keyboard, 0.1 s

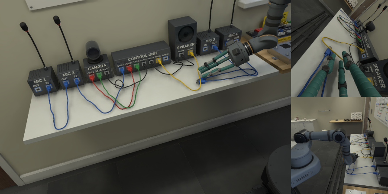R 209 591 886, -89 46 -1, -46 -89 -1, 28. Base. Camera 1389, -7 63 78, 99 11 0

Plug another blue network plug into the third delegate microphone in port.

> d1 f1
